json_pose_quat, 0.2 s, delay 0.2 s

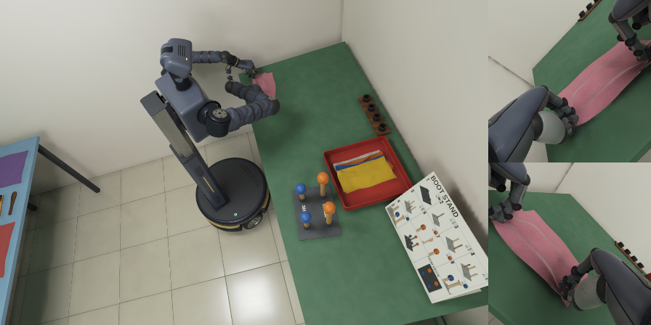R 434 83 24, 16 -7 -98, 96 -22 17, 0, tips 13 36 124, 24 45 124, 6 50 123, -10 43 56, -22 42 51. L 510 248 23, 14 -8 -99, -78 60 -16, 0, tips 17 -45 122, 23 -54 125, 6 -52 124, -10 -43 56, -22 -42 51. Base. Camera -145 -1153 1489, 14 52 -84, 80 -56 -21
{"right": {"position": [0.434, 0.083, 0.024], "rotation": [0.077, 0.778, 0.622, 0.040], "gripper": 0.000, "thumb": [0.013, 0.036, 0.124], "index": [0.024, 0.045, 0.124], "middle": [0.006, 0.050, 0.123], "ring": [-0.010, 0.043, 0.056], "little": [-0.022, 0.042, 0.051]}, "left": {"position": [0.510, 0.248, 0.023], "rotation": [0.047, -0.443, 0.893, -0.068], "gripper": 0.000, "thumb": [0.017, -0.045, 0.122], "index": [0.023, -0.054, 0.125], "middle": [0.006, -0.052, 0.124], "ring": [-0.010, -0.043, 0.056], "little": [-0.022, -0.042, 0.051]}, "base": [0.000, 0.000, 0.000]}

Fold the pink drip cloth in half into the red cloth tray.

{"right": {"thumb": [0.016, 0.052, 0.118], "index": [0.021, 0.039, 0.121], "middle": [0.005, 0.046, 0.122], "ring": [-0.011, 0.044, 0.056], "little": [-0.021, 0.041, 0.051]}, "left": {"position": [0.505, 0.250, 0.023], "rotation": [0.031, -0.445, 0.893, -0.057], "gripper": 0.028, "thumb": [0.015, -0.025, 0.125], "index": [0.023, -0.068, 0.125], "middle": [0.006, -0.069, 0.125], "ring": [-0.010, -0.040, 0.065], "little": [-0.021, -0.040, 0.057]}}
